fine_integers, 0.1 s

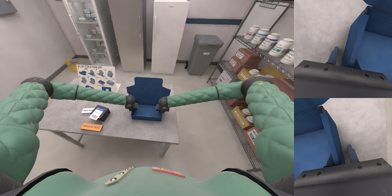R 657 -141 23, 27 -5 -96, -9 -100 3, 30. L 681 135 19, 26 -1 -96, -8 -100 -1, 30. Base. Head 0 49. Camera 137 1 813, 66 0 -75, 0 -100 0
65735,-14131,2252,30688,-1345,4261,3048,68055,13548,1906,31102,-1254,4175,3049,0,0,0,-11,8487

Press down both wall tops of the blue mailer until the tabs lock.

66238,-14834,2282,30298,-1363,4768,2990,67984,13674,242,31250,-1193,4946,3049,9,-9,-5,16,8487
